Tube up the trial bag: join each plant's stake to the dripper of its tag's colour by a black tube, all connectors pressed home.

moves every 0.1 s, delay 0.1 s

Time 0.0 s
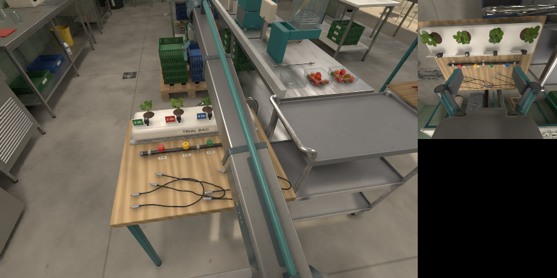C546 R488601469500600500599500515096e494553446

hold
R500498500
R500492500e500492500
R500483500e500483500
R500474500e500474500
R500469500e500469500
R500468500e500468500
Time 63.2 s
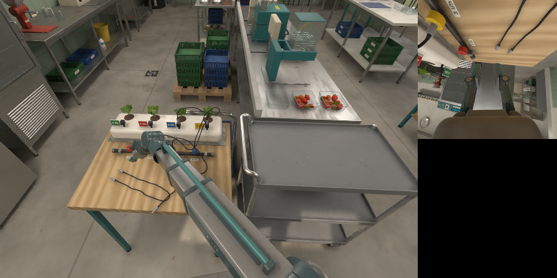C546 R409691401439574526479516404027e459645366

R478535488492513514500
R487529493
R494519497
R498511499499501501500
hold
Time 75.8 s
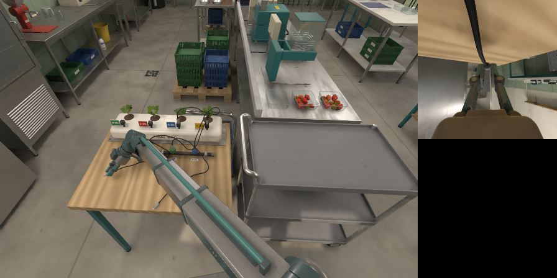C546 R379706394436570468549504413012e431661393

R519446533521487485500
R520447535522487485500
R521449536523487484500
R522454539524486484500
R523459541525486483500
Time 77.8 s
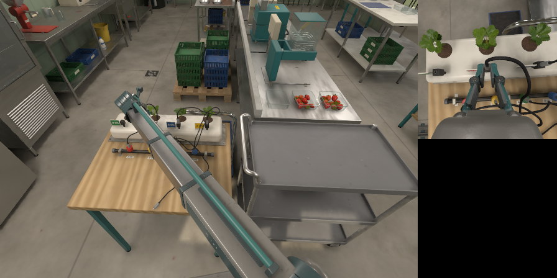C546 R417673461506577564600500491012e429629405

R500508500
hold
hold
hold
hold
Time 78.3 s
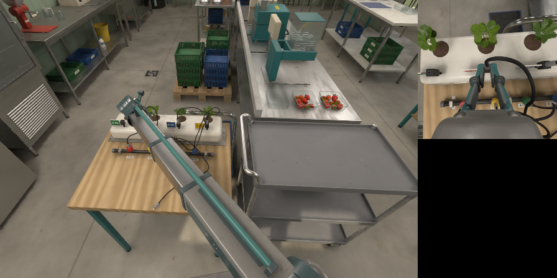C546 R417677462506577564600500491012e429632405

hold
R500504500
R500508500
R500511500
R500512500
R500512500
R500513501
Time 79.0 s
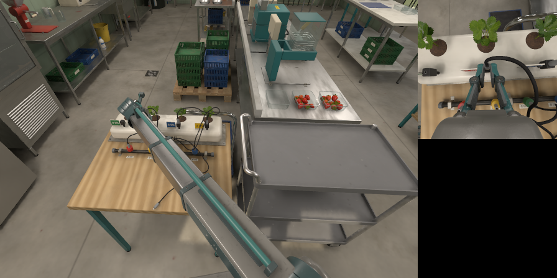C546 R417680462506577564600500491012e429635405

R500513501499500500500
R500515501498500500500
R500516502497500500500
R500517502
hold
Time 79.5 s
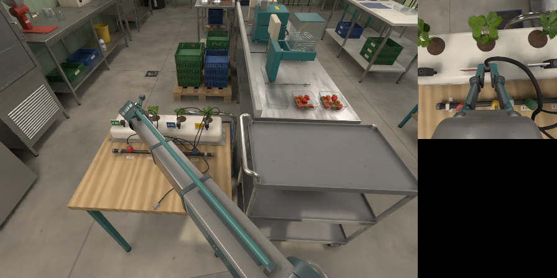C546 R417683462505576564600500491012e429638406

hold
hold
hold
R500505501498501500500
R500500500500501500500
R500499500
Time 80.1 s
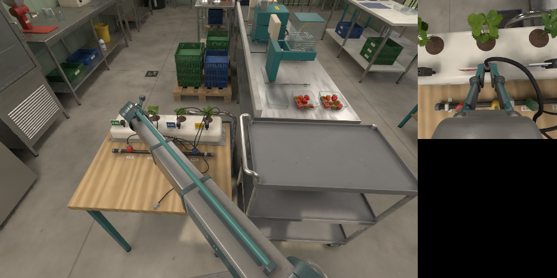C546 R417684462506576564600500492012e429639406

R500498500
hold
hold
R500498500500500500515
hold
hold
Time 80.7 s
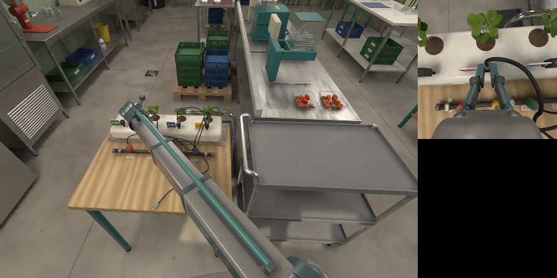C546 R417684462506577564600500491012e429638405

hold
hold
hold
R500497497
R500491494
R499481488
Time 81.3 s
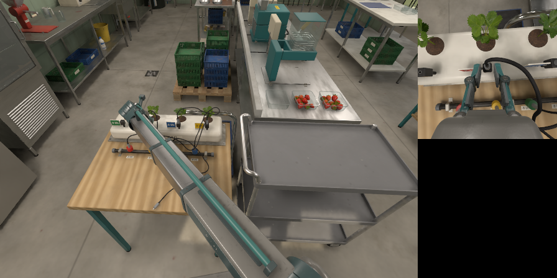C546 R417683462506577564600500491027e429638405

R499471481
R500464473498500501500
R503464466495501502500
R508470458490503504500
R515480449483504506500
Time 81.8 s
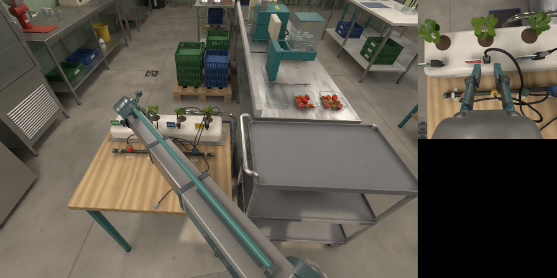C546 R417671453505578562600501491027e430627398

R520489442477506507500
R524495438474506509500
R525497437472507509500
R525499436471507510500
R525501436470507510500
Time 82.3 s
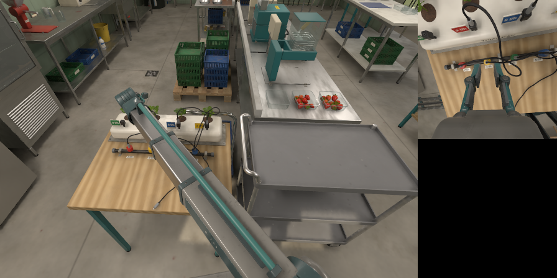C546 R425666429500593536598507481027e440615389

R525505436470507510500
R524511437469507510500
R523518438469508510500
R522526442468508510500
R521534446469508510500
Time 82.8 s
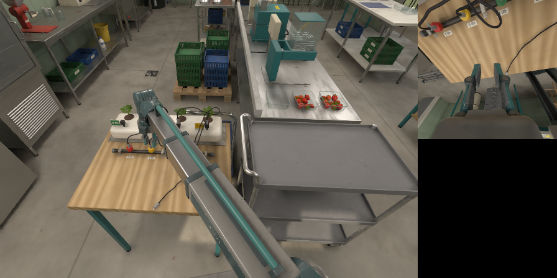C546 R436668402487599494594510467027e457614385

R520540451469507510500
R518545454470507510500
R516548457471507509500
R516549459473507509500
R514547463475506508500
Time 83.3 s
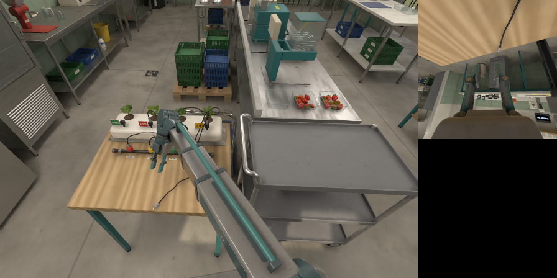C546 R444685380470584455588506453027e472636384

R512544470480505507500
R508537479486503505500
R505529488492502503500
R502519495
R501510499
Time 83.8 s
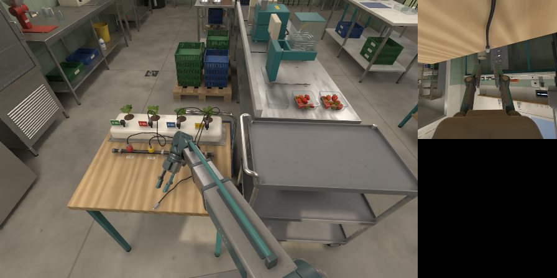C546 R448703368459565436585501447027e482660382

R500504500
hold
hold
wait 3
R497504495500500500496
R493508489
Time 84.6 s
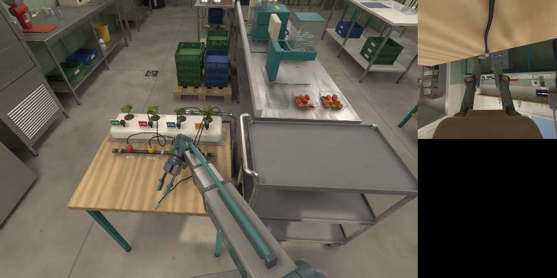C546 R448706368459565436584500446027e482663382

R487515481
R484520476
R484522477
R488522481
R493517489
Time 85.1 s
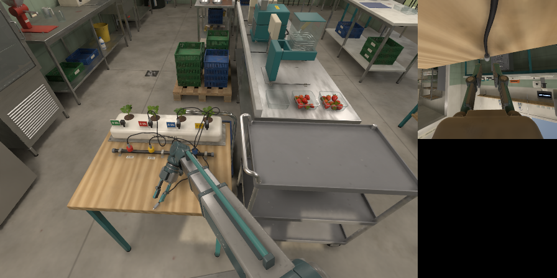C546 R443712360459565436584500446023e478668376

R497513495
R499507498
hold
hold
R500500500500500500477
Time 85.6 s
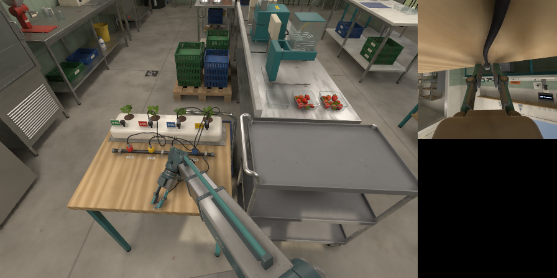C546 R442717358459565436584500446023e476672373

hold
hold
hold
hold
hold
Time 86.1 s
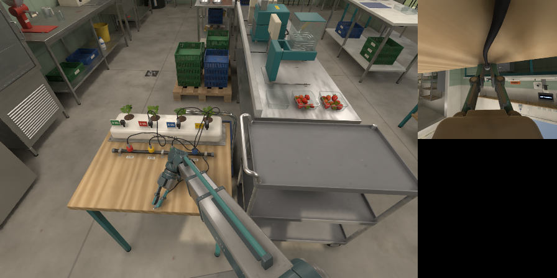C546 R442717358459565436584500446012e476672373

R500499500
R500494501
R500486502
R501472506503500499500
R501459511506499498500
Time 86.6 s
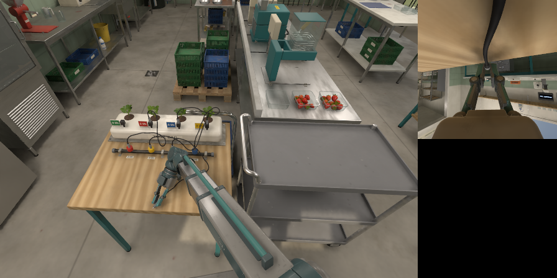C546 R442714358459565436584500446012e476671373

R502449519510498496500
R502443526513497495500
R503441531515496494500
R503440534517495494500
R503439535517495494500
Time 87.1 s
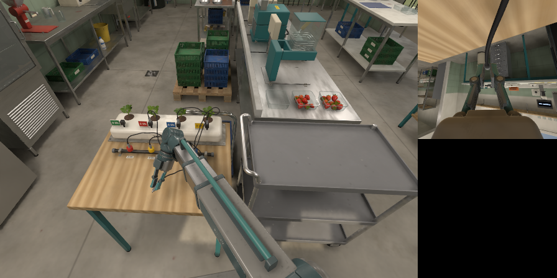C546 R443692368466577447586504450012e474648376

R503439535518495494500
R504439535518496494500
R504439535518496495500
R504439535517496494500
R503439535517495494500
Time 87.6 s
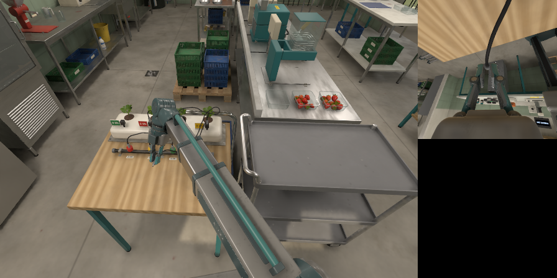C546 R444665383476591467590508458012e470618379

R502439536518495494500
R501440537518495494500
R497444540519495494500
R490451543520495493500
R478467547520495493500
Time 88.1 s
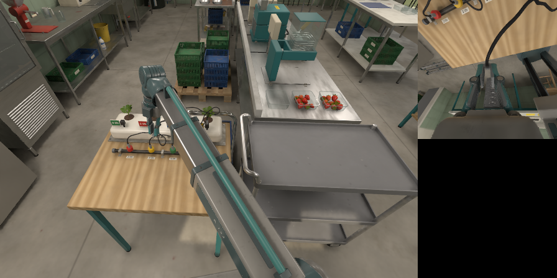C546 R445640399486599491594510467012e465592382

R468483549520495493500
R459502549519496494500
R453515547517496494500
R451523545516496495500
R450526544515496495500
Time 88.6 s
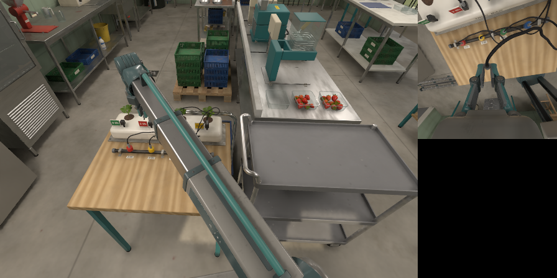C546 R429636419496598518597508476012e448586388

R450527543515496496500
R450527542514496496500
R449527542514496496500
R450528542514497495500
R450527543515497495500
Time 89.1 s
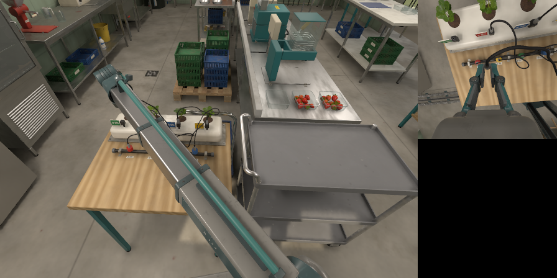C546 R408648438501593538598506483012e426598396

R450527543515496496500
R450527542514496496500
R452527541514496496500
R456529537513497496500
R462531532511497497500
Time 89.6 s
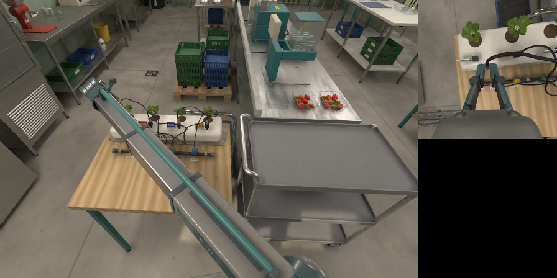C546 R387660456505583556599502489012e403613405

R473534522508498498500
R484535514505499498500
R492532506
R497525502
R499516501
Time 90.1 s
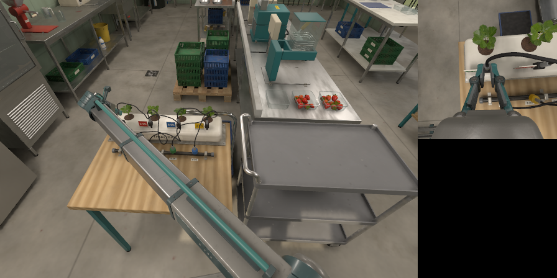C546 R378674464506577564600500491012e392629409

R500508500
hold
hold
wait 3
R500504500
R500508500501499500500
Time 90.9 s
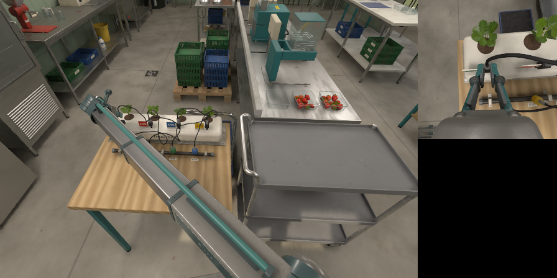C546 R378677464506577564600500491012e391633410

R500512500
R500513500
R500513501500500500500
R500513501499500500500
R500513501498500500500
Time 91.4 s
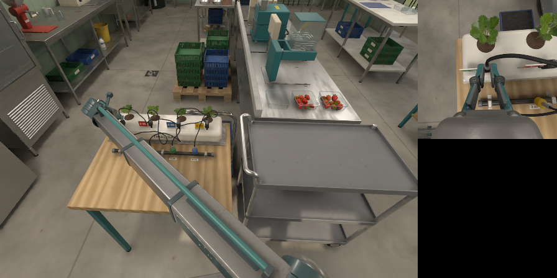C546 R378681464506576565600500491012e392637409

R500515501
R500516502497500500500
R500517502
R500517502496501500500
hold
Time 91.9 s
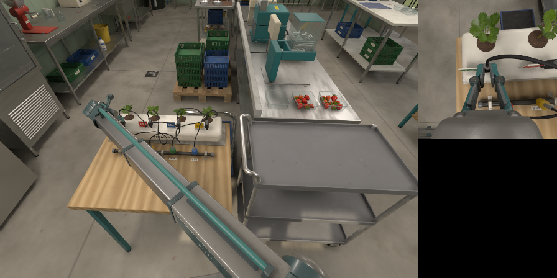C546 R377683465505576565600500492012e391639411

hold
hold
R500512502498500500500
R500507501
R500503500499500499500
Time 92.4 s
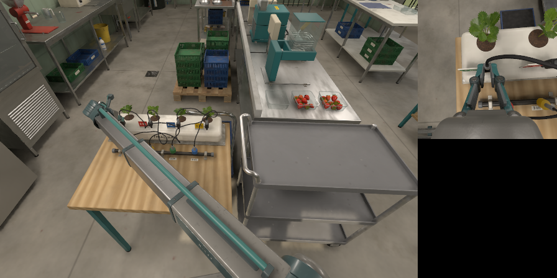C546 R377683465505576565600501491012e391639411

R500499500500500499510
R500499500500500499506
hold
hold
R500499500
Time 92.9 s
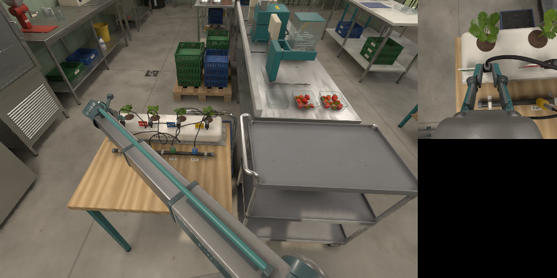C546 R377683464506576565600500491018e392638409

R500496502
R501492504
R501488506
R501486507
R500486507
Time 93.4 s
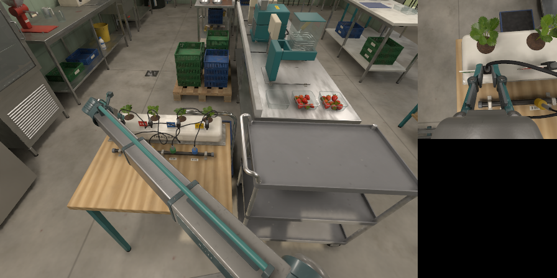C546 R378680465506576564600500491018e392636410

R500488506
hold
R501497502
hold
R501500500500501500482
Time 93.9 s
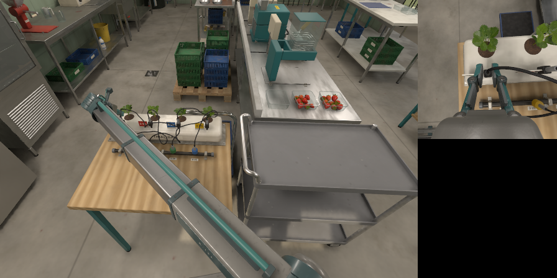C546 R378676467506576564600500491018e392632412

R500500500
hold
hold
hold
hold
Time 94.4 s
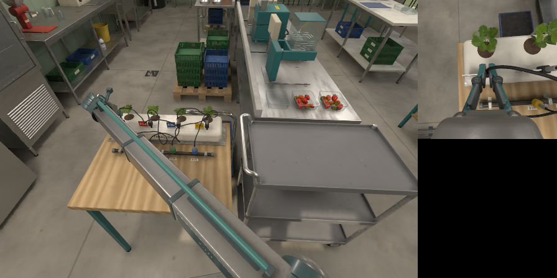C546 R378676467506576564600500491005e391632412

R500501500
R500504501
R500507501
R500511502
R500514503
R500517503
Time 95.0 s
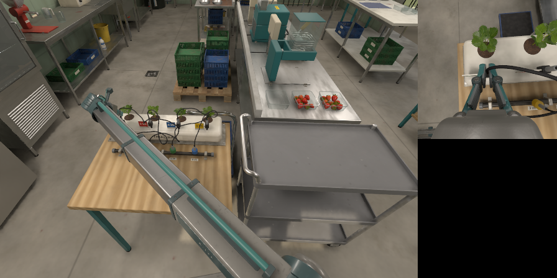C546 R378677468506576565600500491005e391633413

R500518503
R500519503498500500500
hold
hold
hold
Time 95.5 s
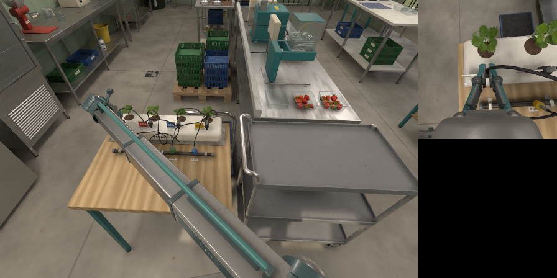C546 R377677468506575565600501491005e391634414

R499508501
R499501500
R499499499
R500498499
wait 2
R500498499500500500520
hold
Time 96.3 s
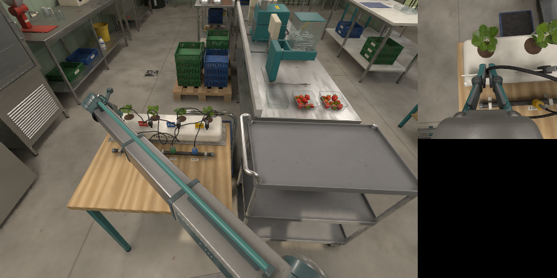C546 R378677467506577564600500491005e392633412

hold
hold
R500500500
hold
R500498498
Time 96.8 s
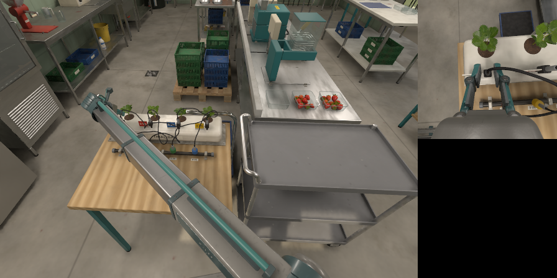C546 R378676467506577564600500491026e392632412

R499492493
R499482484
R498471474
R497462463
R497458455
